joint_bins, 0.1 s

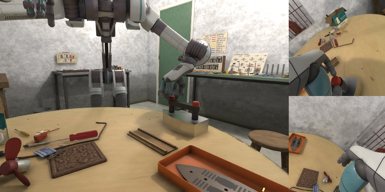R joints 82 58 -52 131 -126 93 -119, 612 -211 423, 0 0 -100, 100 0 0, 119, tips 21 -14 152, 30 130 154, 6 130 155. L joints 33 54 -27 112 78 -66 -43, 545 259 115, -1 1 -100, -31 95 1, 18, tips 24 -31 134, 25 -84 136, 9 -55 81. Torso joints 503. Base. Camera 1236 -54 291, -95 25 -21, 25 97 0

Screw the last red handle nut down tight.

128 128 128 128 128 128 128 255 128 128 128 128 128 128 128 128 128 117 127 136 137 101 134 169 40 128 128 128 128 128 128 128 128 130 128 128 128 128
